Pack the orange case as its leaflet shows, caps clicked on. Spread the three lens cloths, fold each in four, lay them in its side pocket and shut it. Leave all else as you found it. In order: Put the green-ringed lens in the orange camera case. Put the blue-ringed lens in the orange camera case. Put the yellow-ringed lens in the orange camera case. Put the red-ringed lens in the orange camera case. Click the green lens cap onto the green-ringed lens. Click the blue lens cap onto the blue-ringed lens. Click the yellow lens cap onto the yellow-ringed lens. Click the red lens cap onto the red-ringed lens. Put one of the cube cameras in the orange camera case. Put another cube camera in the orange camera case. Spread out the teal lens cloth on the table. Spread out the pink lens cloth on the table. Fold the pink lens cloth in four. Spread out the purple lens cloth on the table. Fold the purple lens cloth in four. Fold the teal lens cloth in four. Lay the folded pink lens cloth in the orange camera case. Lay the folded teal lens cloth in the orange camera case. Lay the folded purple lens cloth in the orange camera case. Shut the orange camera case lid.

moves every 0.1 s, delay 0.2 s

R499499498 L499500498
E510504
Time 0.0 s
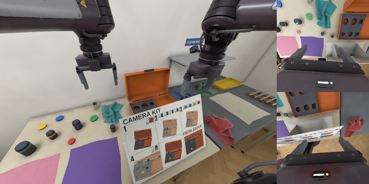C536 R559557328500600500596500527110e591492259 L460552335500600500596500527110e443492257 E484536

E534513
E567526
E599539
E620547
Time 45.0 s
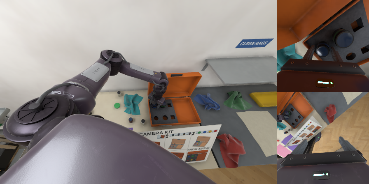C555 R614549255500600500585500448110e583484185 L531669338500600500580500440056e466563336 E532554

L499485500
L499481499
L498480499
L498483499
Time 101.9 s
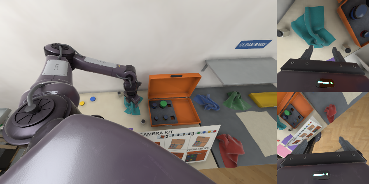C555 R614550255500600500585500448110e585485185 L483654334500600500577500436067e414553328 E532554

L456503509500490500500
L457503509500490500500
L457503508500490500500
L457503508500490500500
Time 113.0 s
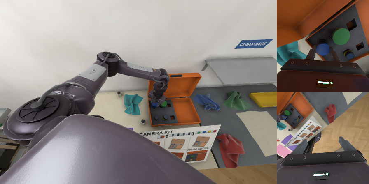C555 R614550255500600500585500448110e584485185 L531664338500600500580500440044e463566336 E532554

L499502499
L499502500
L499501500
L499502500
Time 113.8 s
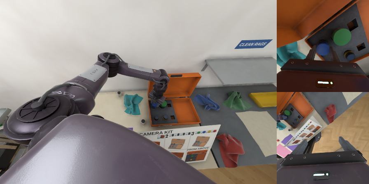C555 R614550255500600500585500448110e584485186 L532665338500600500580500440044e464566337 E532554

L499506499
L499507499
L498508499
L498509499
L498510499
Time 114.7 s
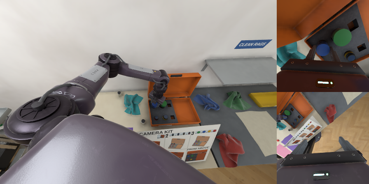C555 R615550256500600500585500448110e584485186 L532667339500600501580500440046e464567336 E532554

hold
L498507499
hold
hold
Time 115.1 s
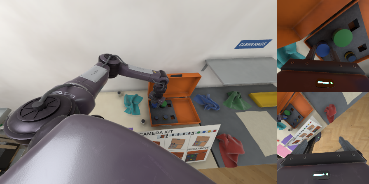C555 R614550256500600500585500448110e584485186 L532667339501600501580500440045e464568336 E532554

L498503499
L497498499
L497494499
L498491499
L499489499
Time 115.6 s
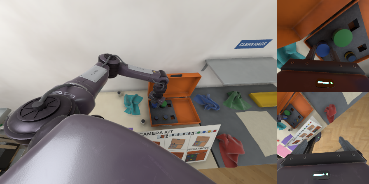C555 R614550256500600500585500448110e584485185 L531666338501600500580500440045e463567336 E532554

L499490499e503494501
L499494499e503494501
hold
hold
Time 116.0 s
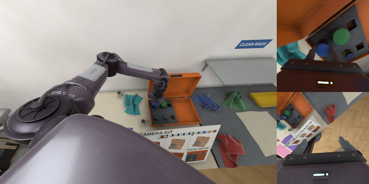C555 R614550255500600500585500448110e584485185 L531663338501600500580500440045e463565337 E532554

L499499500
hold
L496497498
L493494496
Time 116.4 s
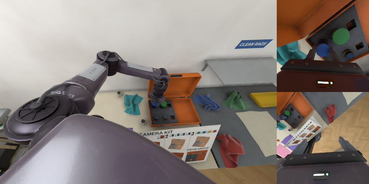C555 R614550255500600500585500448110e584485185 L531662338500600500580500440045e463564337 E532554

L488490492
L482488488
L474492484500500501500
L466498481
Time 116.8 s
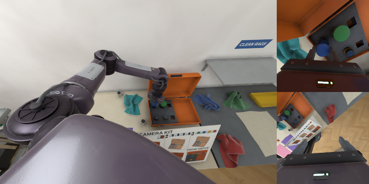C555 R614550255500600500585500448110e584485185 L528659335501600500580500440045e457563338 E532554

L462502479
L461503479
L462504479e467498497
L462504479e469498495
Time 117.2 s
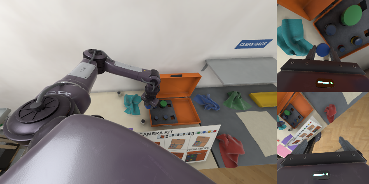C555 R614550255500600500585500448110e584485185 L513658327500600501580500440045e443563337 E532554

L463504480e469499493
L463506479e469500491
L466512480e472501491
L469519482
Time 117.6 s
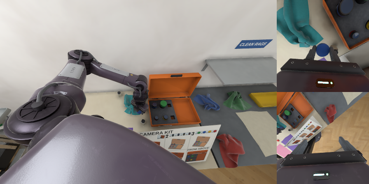C555 R614550255500600500585500448110e584485185 L497660318500600500580500440045e429563334 E532554

L473526486
L479530489
L488529493
L495525497
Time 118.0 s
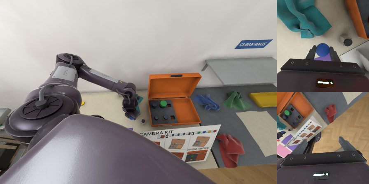C555 R614550256500600500585500448110e585485186 L484670311500600500580501440045e421566330 E532554

L499517499
L500510499
L500504499
hold
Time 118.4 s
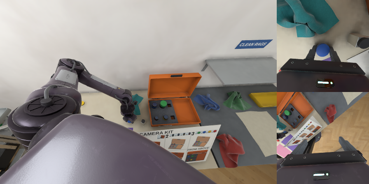C555 R615550256500600500585500448110e584485185 L482680310500600500580500440045e422570329 E532554

hold
L499499500500500500517
hold
hold
L500500499
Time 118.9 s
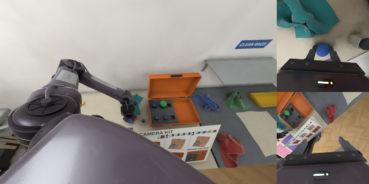C555 R614550255500600500585500448110e585485185 L482681310500600500580500440045e422570329 E532554

hold
hold
hold
hold
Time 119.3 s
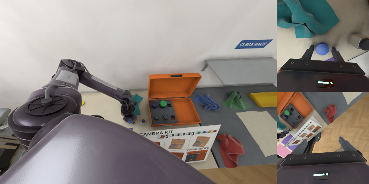C555 R614550255500600500585500448110e585485185 L482681310500600500580500440062e422570329 E532554

L499500500
L498501500500500499500
L498501499500499499503
hold
L500500499500500500500
L499500499500500500470
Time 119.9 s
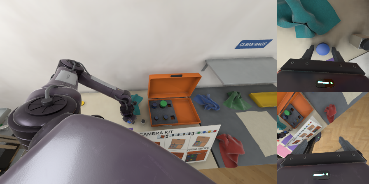C555 R614550255500600500585500448110e585485185 L481681310500600500580500441062e421570329 E532554

L499500500
hold
hold
hold
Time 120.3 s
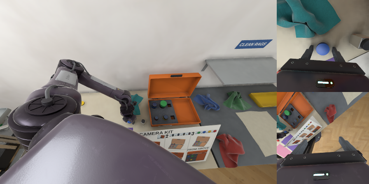C555 R614550256500600500585500448110e584485186 L481681310500600500580500441065e421570329 E532554

hold
hold
hold
L501496499
L501492499
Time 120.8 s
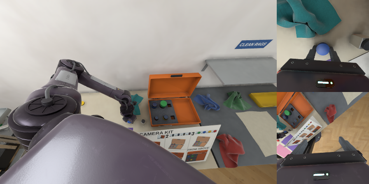C555 R614550256500600500585500448110e585485185 L481681310500600500580500441044e421570329 E532554

L501484500
L502477501500501500500
L505471502e501487504
L509468504
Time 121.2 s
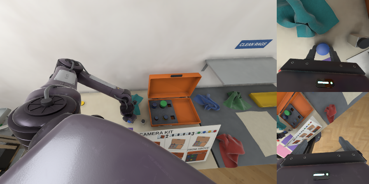C555 R614550255500600500585500448110e584485185 L482676310501600500580500440044e419567329 E532554

L516472508
L523480512
L530487516
L534490518
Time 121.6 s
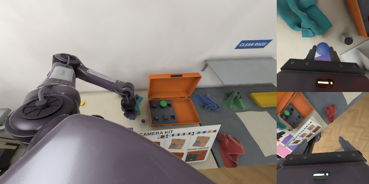C555 R615550256500600500585500448110e585485186 L488664314501600500580499440044e424563332 E532554

L534491519
L534492519e533497509
L534493518e534496508
L534494518
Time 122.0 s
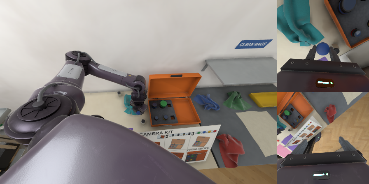C555 R614550255500600500585500448110e584485185 L503659322500600500580500440044e437563336 E532554

L534496519
L534498519
L534499519
L533500518
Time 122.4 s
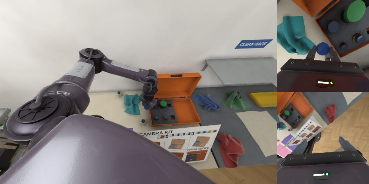C555 R614550255500600500585500448110e584485185 L518657331500600500580500440044e451562338 E532554

L524506513
L513511506
L504512501
L500508500
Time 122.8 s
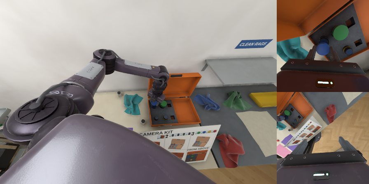C555 R614550255500600500585500448110e584485185 L531659337500600500580500440044e462564337 E532554

L499504500
hold
hold
hold
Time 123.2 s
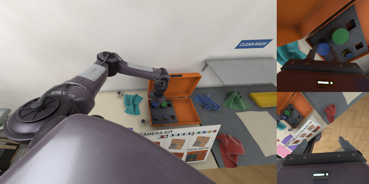C555 R614550255500600500585500448110e584485185 L532662338500600500580500440044e463565336 E532554

L498500499
L497501499
L496502499
L497502499
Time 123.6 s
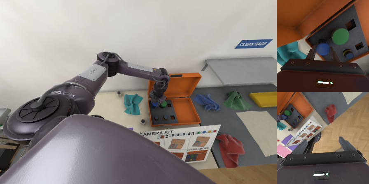C555 R614550255500600500585500448110e584485185 L532663338500600500580500440044e463566336 E532554

hold
L499500500
hold
hold
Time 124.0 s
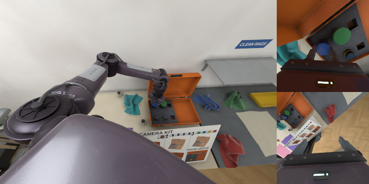C555 R614550255500600500585500448110e584485185 L531664338500600500580500440044e462566336 E532554

hold
L499500499
L499502499
L499503499
L499503500
L499503500
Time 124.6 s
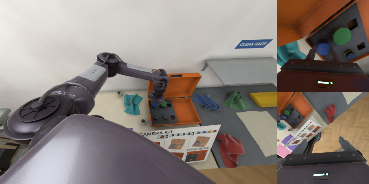C555 R614550255500600500585500448110e584485185 L531664337500600500580500440044e463566336 E532554

hold
hold
hold
hold
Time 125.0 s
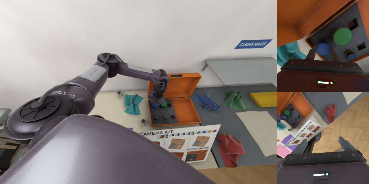C555 R614550255500600500585500448110e584485186 L531665338500600501580500440044e463567337 E532554

L498503499
hold
L498502500
L498502501499500500500
L499503501
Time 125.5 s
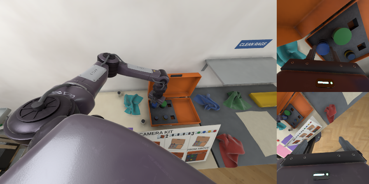C555 R614550255500600500585500448110e584485186 L531665338500600501580500440044e463567336 E532554

L500503499
L500502497
L499502497
L499502497
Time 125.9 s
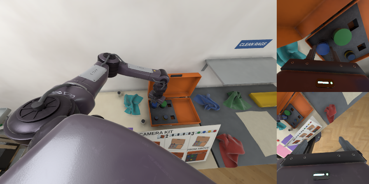C555 R614550255500600500585500448110e584485186 L531665338500600500580500440044e464567336 E532554

hold
L499503497
L498503497
L497502497
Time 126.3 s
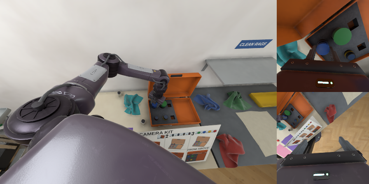C555 R614550255500600500585500448110e584485185 L531665337500600500580500440044e463567336 E532554

hold
L496503498
hold
L496503500
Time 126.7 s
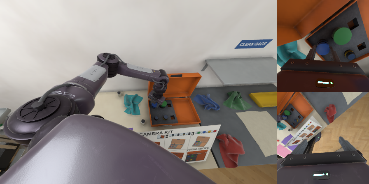C555 R614550255500600500585500448110e584485185 L531665337500600501580500440044e462567336 E532554

hold
L497503501
L498503501
L499503500
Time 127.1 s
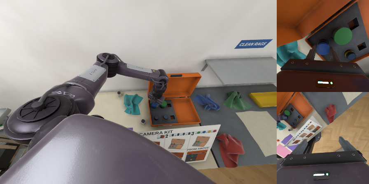C555 R614550255500600500585500448110e584485185 L531665338500600500580500440044e462567336 E532554

L500503500
hold
L500503499
L501503498
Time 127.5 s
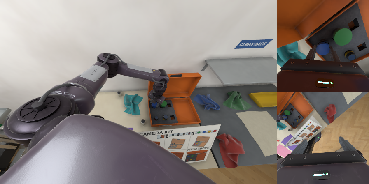C555 R614550255500600500585500448110e584485186 L531665338500600500580500440044e463567336 E532554

L501503497
L500502497
L499500500
L498501500
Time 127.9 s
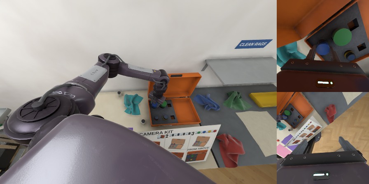C555 R614550255500600500585500448110e584485185 L531666338500600500580500440044e464567336 E532554

L498502499
L499503500
L500504500500500500500
L499505499
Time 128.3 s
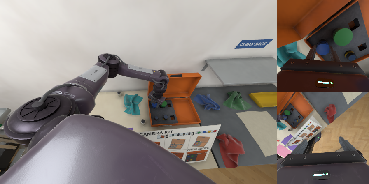C555 R614550255500600500585500448110e584485185 L531666338500600500580500440044e464568336 E532554

L499506499500500500500
L499507499
L498508499499500501500
L498508499
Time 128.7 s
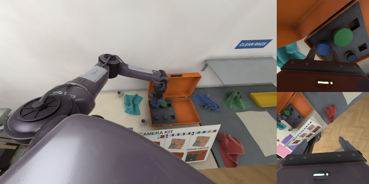C555 R614550255500600500585500448110e584485186 L531667338500600499580500440044e464568336 E532554

L497510499
hold
L497511498
hold
L499500501500500500500
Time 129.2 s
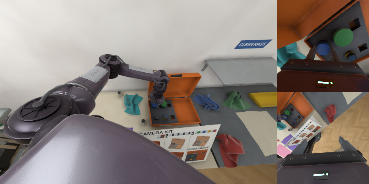C554 R615550256500600500585500448110e585485186 L532667339499600499580500440044e465568336 E532554

hold
hold
hold
hold
L499499499
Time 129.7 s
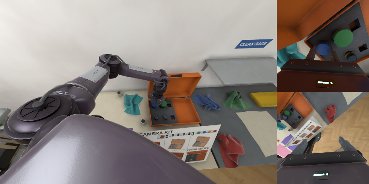C555 R614550255500600500585500448110e584485185 L531666338499600499580500440044e464568335 E532554

L499497499
L499496499
L499495499
hold
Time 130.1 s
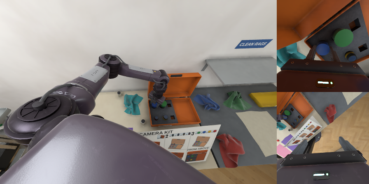C555 R614550255500600500585500448110e584485185 L531666338499600499580500440044e464568336 E532554

hold
hold
hold
L499501500
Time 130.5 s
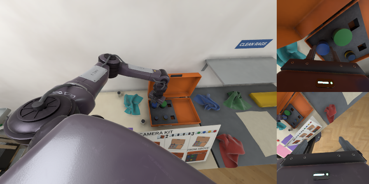C555 R614550255500600500585500448110e584485185 L531665338499600499580500440044e464567336 E532554

L499503500
L499502499
L499500499500500500513
hold
hold
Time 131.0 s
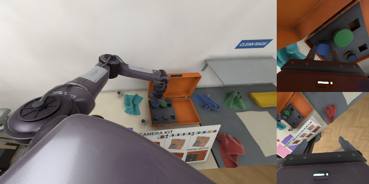C555 R614550255500600500585500448110e584485185 L531666338499600499580500440044e464568335 E532554

hold
hold
hold
hold
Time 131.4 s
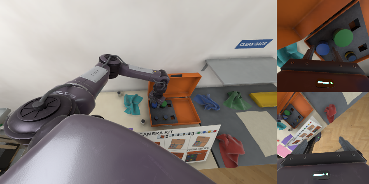C555 R614550255500600500585500448110e584485185 L531666338499600499580500440057e464568336 E532554

L499498499
L499495499
L499490499
L498486499
L499485500
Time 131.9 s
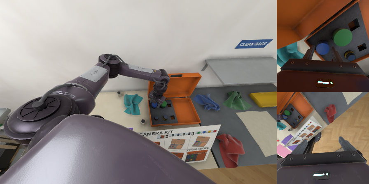C555 R614550255500600500585500448110e584485185 L531664338499600499580500440057e464567336 E532554

L499485500
L499489500
L498493500
hold
